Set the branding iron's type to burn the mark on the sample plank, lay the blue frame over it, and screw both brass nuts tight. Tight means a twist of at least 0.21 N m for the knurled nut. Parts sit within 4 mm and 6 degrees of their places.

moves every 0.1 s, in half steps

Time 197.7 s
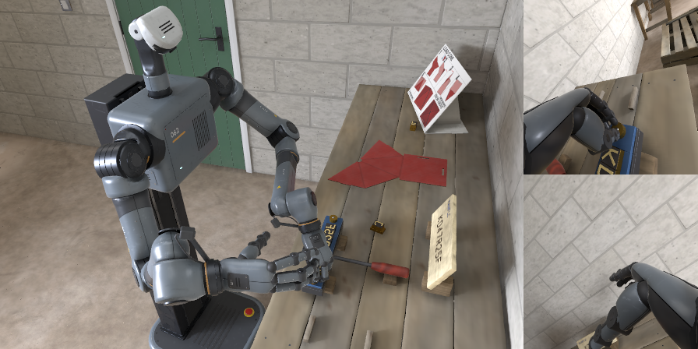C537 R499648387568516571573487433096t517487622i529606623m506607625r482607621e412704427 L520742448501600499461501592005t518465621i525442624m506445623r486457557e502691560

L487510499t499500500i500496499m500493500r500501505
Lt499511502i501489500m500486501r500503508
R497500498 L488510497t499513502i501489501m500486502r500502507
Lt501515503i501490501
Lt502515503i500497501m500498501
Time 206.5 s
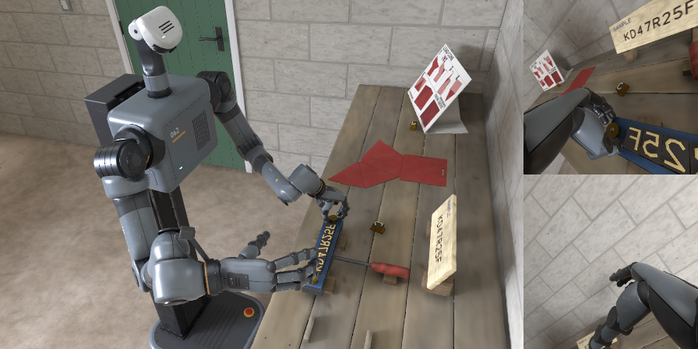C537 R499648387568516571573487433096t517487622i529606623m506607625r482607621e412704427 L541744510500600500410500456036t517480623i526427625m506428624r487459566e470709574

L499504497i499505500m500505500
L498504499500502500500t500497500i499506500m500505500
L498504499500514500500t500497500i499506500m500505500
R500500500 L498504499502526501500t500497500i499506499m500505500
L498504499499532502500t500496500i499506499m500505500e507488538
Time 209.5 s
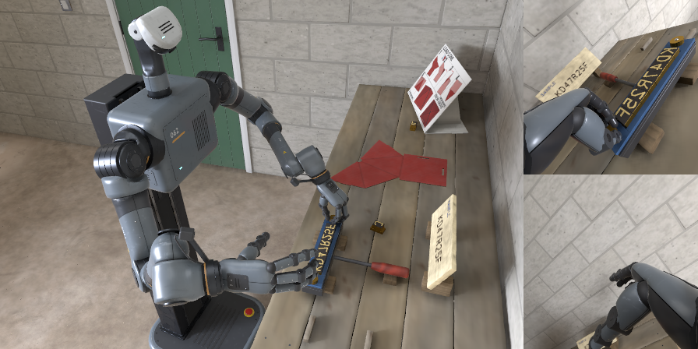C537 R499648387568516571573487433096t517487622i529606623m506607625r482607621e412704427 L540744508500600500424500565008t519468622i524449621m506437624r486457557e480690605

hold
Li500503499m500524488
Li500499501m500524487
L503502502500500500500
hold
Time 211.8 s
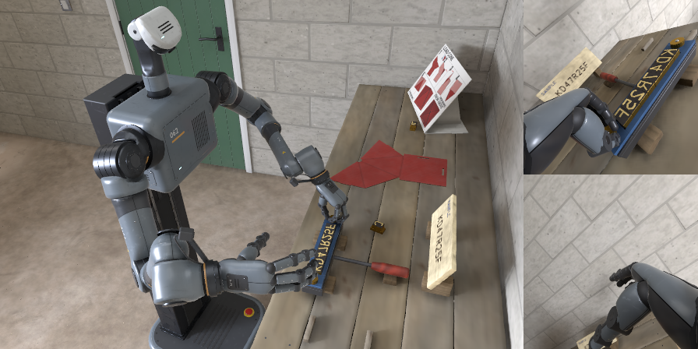C537 R498648387568516571573487433096t517487622i529606623m506607625r482607621e412704427 L539744508500600499424500565010t516471622i523455618m506434625r486457557e480690604

Lt499507501i502475506m500492499r500502506
Lt500506501i503469507m500496500r500502507
Lt501501501i502474505m500501500r500501505
R500500500 L502500497i500496501m500503500r500500504
Lt501496500i500501500m500501500
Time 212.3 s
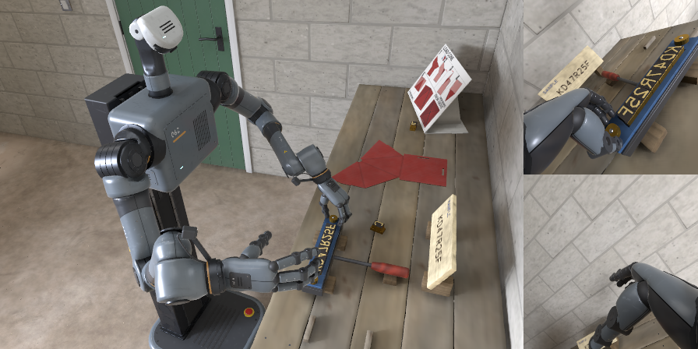C537 R500648388568516572573487433096t517487622i529606623m506607625r482607621e412704427 L541744509500600500424500565036t516478624i526423625m506429625r487460565e480690605

L502502504501480498500t501490498i499506499m500502499r500499500
L510502511500448500500t502486497i499507499m500504498r500500497
L512502510500430500500t502482496i499507499m500505498r500500497
L511502505501424498500t501483496i500506499m500505499r500500497
L509502501501422498500t500502501i500499501m500498502r500500503e482546432
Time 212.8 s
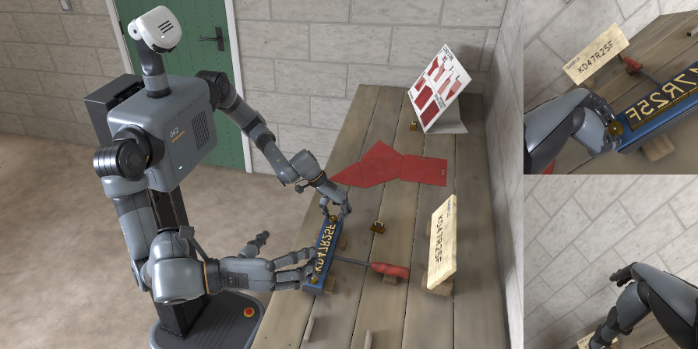C537 R498648388568516571573487433096t517487622i529606623m506607625r482607621e412704427 L541744511499600500403499524023t517473623i525433624m506434623r487459563e473700595

L510502499500422500500t500503500m500496502
L510502499500424500500t502503500i500497501
L506502499500424500500i500499500
L501502498501444498500
L501502498503474499500t504495500
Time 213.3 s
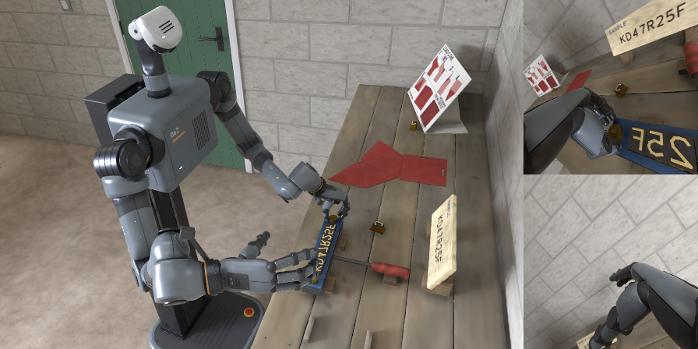C537 R499648387568516571573487433096t517487622i529606623m506607625r482607621e412704427 L542744511500600500409500459033t515481624i526431625m506431624r487459567e470709576

hold
Lt504494500
R503500502 Lt503495500
L501504498t501497500i500505500m500505500
L500506493498500499500
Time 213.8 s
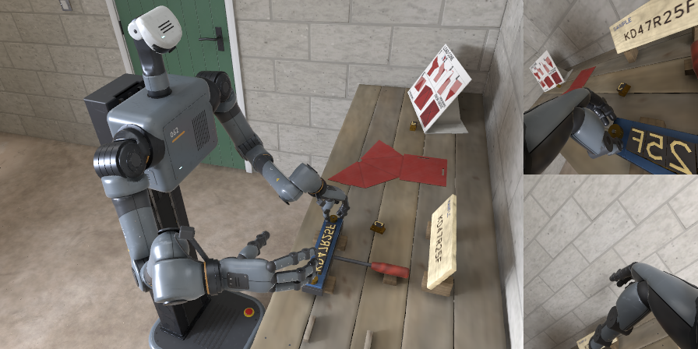C537 R499648387568516571573487433096t517487622i529606623m506607625r482607621e412704427 L542744511500600501410500457032t516480624i525432625m506432625r487459567e470709575

L498508492i500505500m500505500
Li500505500m500505500
L499506497501508498500i500505500m500505500
L499506497501524498500i500505500m500505500e504492531
R501500498 L499506497501534498500i499505500m500501500
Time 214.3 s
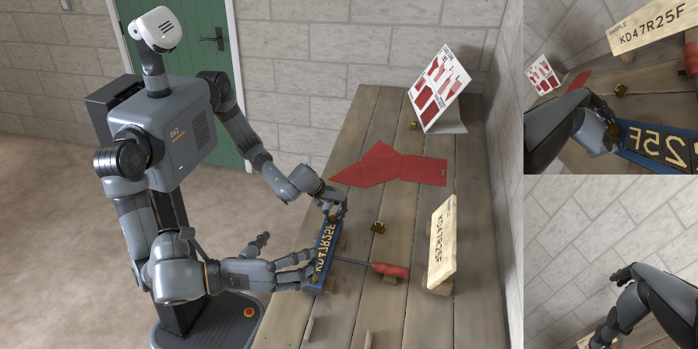C537 R499648387568516571573487433096t517487622i529606623m506607625r482607621e412704427 L542744510500600500407500464022t516478624i525440625m506439625r487459567e470708577

L498506499500536500500t500497500i500501500
L498506499500536500500t500481495i499508497m500508496r500500498
L498506499500536500500t502466488i499515493m500515492r500500497
L499506502501536498500t503458481i498521490m500520489r500500497
L499506502499536497500t502460483r500500497
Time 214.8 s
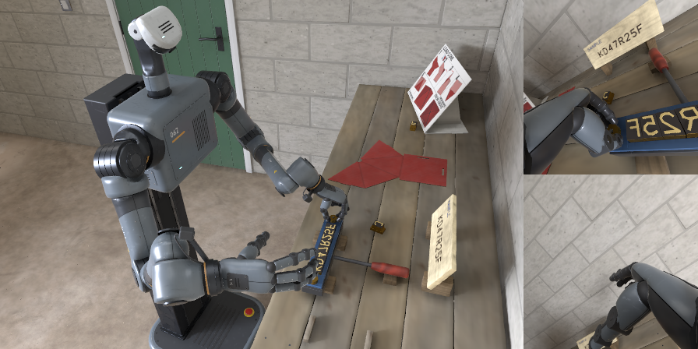C537 R499648387568516571573487433096t517487622i529606623m506607625r482607621e412704427 L541744510500600500400500497017t521474623i525441624m506440624r487459564e471705587

L500506500500536500500t499461483r500500497e510478540
L500504500500536500500r500500497
L500504500500538500500t496463483r500500497
L498504499500540500500
L500504504501538498500t493465484i499516493m500521489r500499497
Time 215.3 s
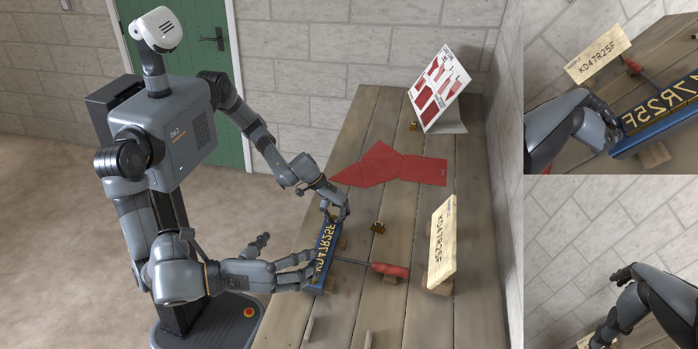C537 R499648387568516571573487433096t517487622i529606623m506607625r482607621e412704427 L541744508500600499405500531003t524465621i524449621m506440624r487459560e474699596

R501498506 L500504514501536498500t492473487i499509496m500522489
L502502515500536500500t499469484i499511495m500521490r500499498
R505498508 L502504515502536501500
L502504515503536499500t498470484i499514494m500523489r500499499
L500504514502534501500
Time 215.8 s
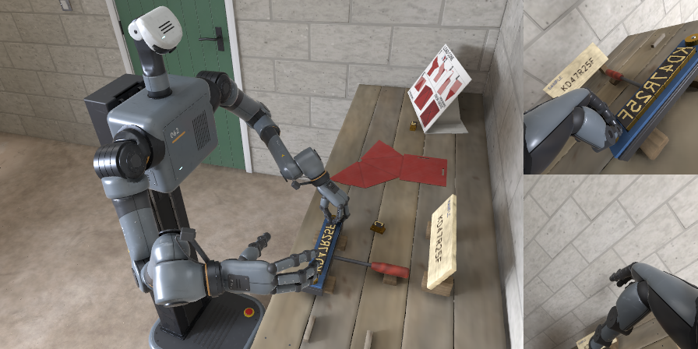C537 R499649387568516571573487433096t517487622i529606623m506607625r482607621e412704427 L541744508501600499421501561000t527461620i524450622m506441624r487458557e479692603

L500504514502526501500
Lt496471484i499517492m500523488
hold
Lt497471484
L500500504500500500500i498518491m500523488
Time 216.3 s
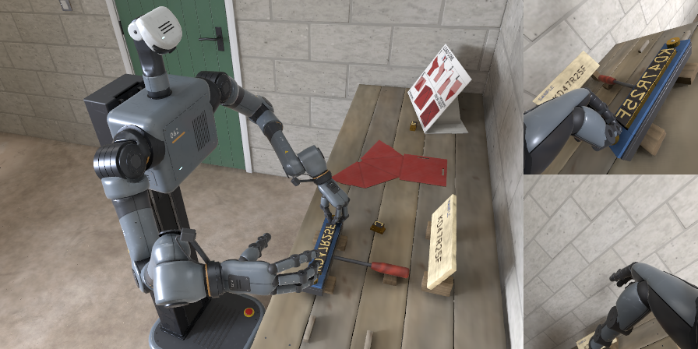C537 R499649387568516571573487433096t517487622i529606623m506607625r482607621e412704427 L541744508501600499429501570000t526459620i524449623m506443625r486457556e481689605

R498496506
Lt497471484i498519491m500523488
R498498503 L499502509t497470484
R497500501 L500502507i498520491m500523487
L499500502500500500500t497469483i498521490m500524486
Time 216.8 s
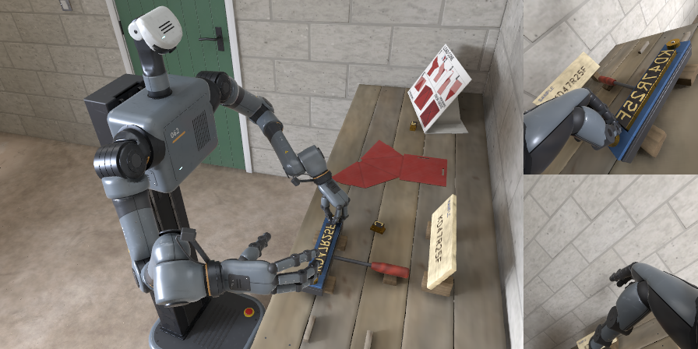C537 R499649387568516572573487433096t517487622i529606623m506607625r482607621e412704427 L541743507501600499429502570000t526459621i524449624m506445625r486457556e481689605

R500498504 L498500503t498469482
hold
Lt498469481m500523486
L499498502500500500500t498470481i498519490 B500500500
Lt498471481i499518491
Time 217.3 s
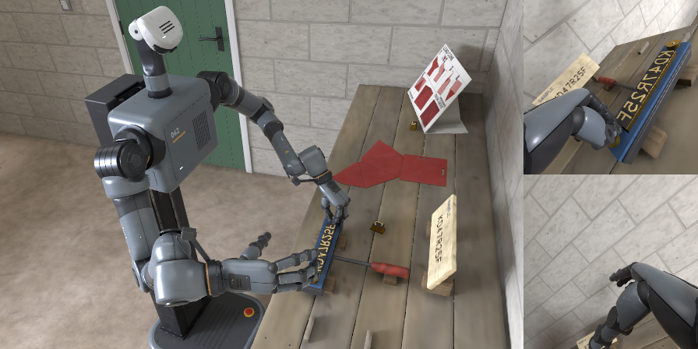C537 R499648387568516572573487433096t517487622i529606623m506607625r482607621e412704427 L541743507501600498429502571000t526459621i524450624m506447625r486457556e481689605

Lt498472481
L496500502t498473481i499517491
Li499516491
L495500504t499475483i499513493
L495504511502498501500t498482488i499508496m500515490r500500502
L497508519504498500500t494503498i501490502m500499497r500501505
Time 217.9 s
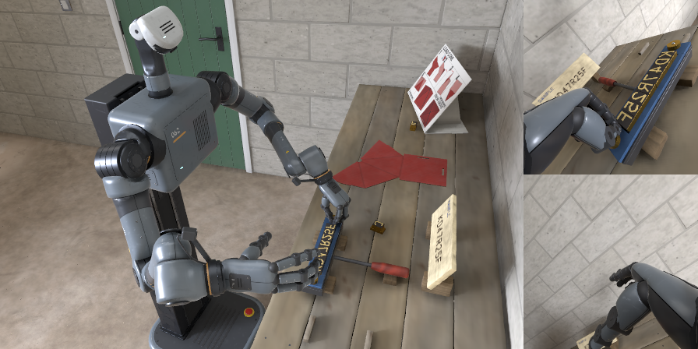C537 R500648387568516572573487433096t517487622i529606623m506607625r482607621e412704427 L542743507501600497429503570000t526459618i524450623m506448625r486457557e481689605

L498508522506498502500t493522503i502477504m500486499r500504507
Lt493525504i502473504m500484500r500502507
Lt492526506i502477502m500486500r500501505
L504510509t490522506i502481500m500493500r500499503
L503508499t492507502i501490498m500499500
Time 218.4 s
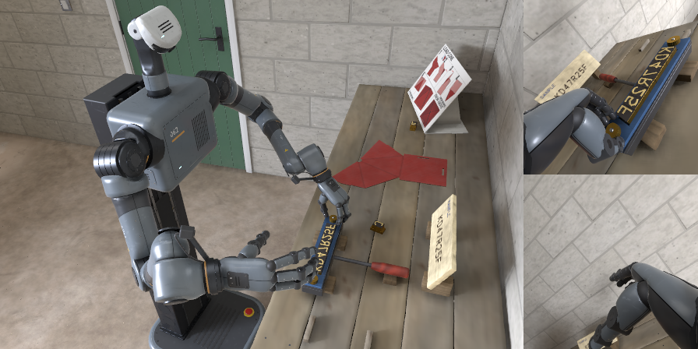C537 R499648388568516572573487433096t517487622i529606623m506607625r482607621e412704427 L541744510501600499428501570038t519483622i526427626m506429624r487460566e481688606

Lt497498501i501495498
R499500497 Lt500494500i500498498m500502500
R498498499 Lt502489499i500503499m500504499
Lt504473494i499513499m500511496r500500497
Lt505461486i498520497m500516493
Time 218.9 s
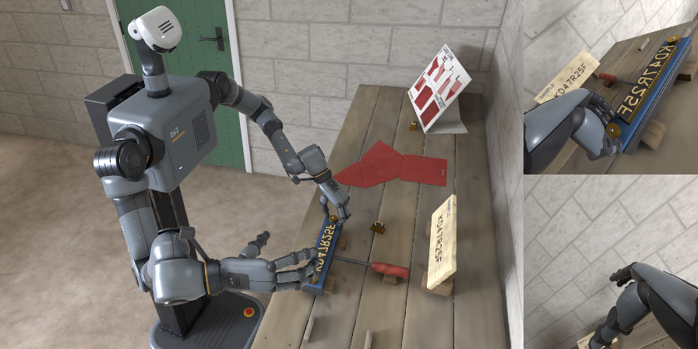C537 R499648387568516572573487433096t517487622i529606623m506607625r482607621e412704427 L541744510500600500428500570027t517475622i526427623m506435623r487459566e481688606

Lt504466486i498518496m500514494r500500497
R504502498 Lt503472490i499510498r500500497
Lt502479494i500505500m500509498r500500497
L503502495498498499500t502486497i500501500m500506499r500500497
L503504502500472500500t501493499i500498500m500502500r500500497
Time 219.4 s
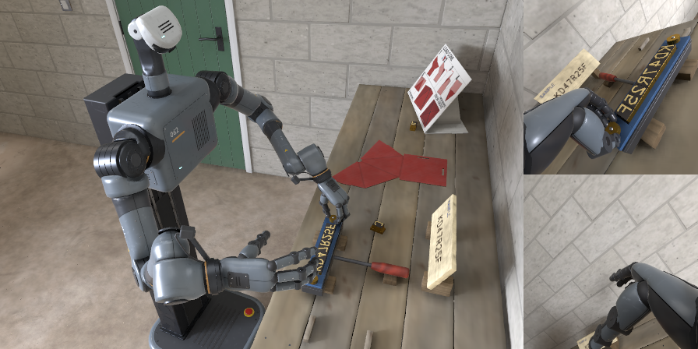C537 R499648388568516572573487433096t517487622i529606623m506607625r482607621e412704427 L541744510501600500428500569019t517472622i525436623m506437623r487459561e481688606

L506504509501440503500t501497500i500495500m500499500
R501502498 L506504509501424503500t501499501i500496501r500499497
L504504505502420501500t501501501m500498501r500499499
L502504501500418500500t500503501m500494502r500500505e477552428
L503506499500418500500t501503501r500501506
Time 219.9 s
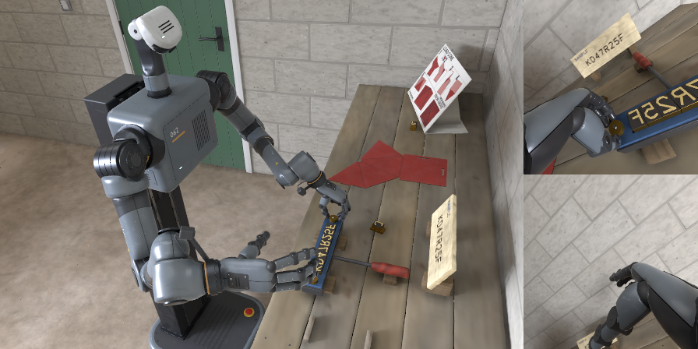C537 R499648387568516571573487433096t517487622i529606623m506607625r482607621e412704427 L541744512499600500400499510026t516474623i526431624m506434624r487459559e471702592

L503506499503418499500t502503501r500501506
L501506498503422499500m500499500r500500505
L500506496502448501500r500500503
L500506496500478500500t504499500
L500506500501494498500
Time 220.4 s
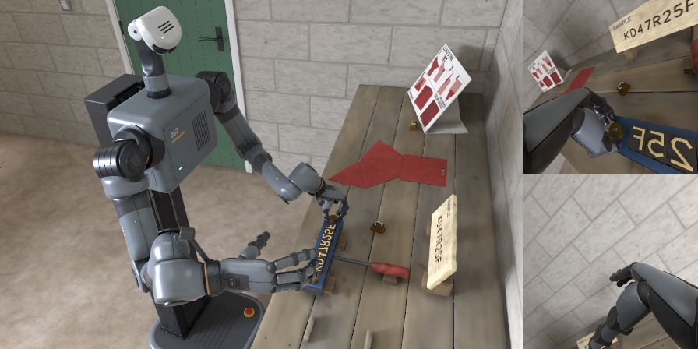C537 R499648387568516572573487433096t517487622i529606623m506607625r482607621e412704427 L541744512499600500410499457031t515478624i526431624m506430625r487460566e469709575

L502506501t505498500
Lt503498500m500502500
L503508492t501498500i500504500m500505500
L501510487501500498500m500505500
L501510487i500504500m500506500e507498497
